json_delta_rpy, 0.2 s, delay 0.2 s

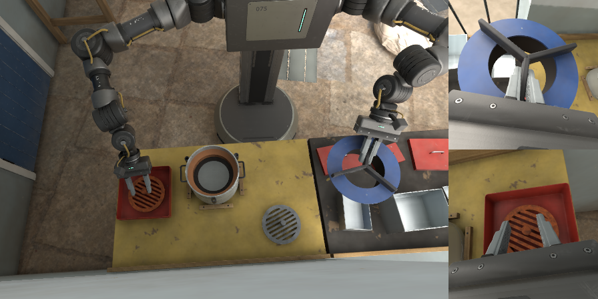R 633 -497 82, 66 9 -74, 13 -99 0, 46. L 600 223 248, 73 -22 -64, -29 -96 0, 10. Base. Camera 860 -179 1065, -35 -2 -94, 3 100 -3

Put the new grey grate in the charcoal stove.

{"right": {"position": {"x": 4.8, "y": 24.2, "z": 37.0}, "rotation": {"roll": 0.0, "pitch": -0.1, "yaw": 0.7}}, "left": {"grip": 0.00}}
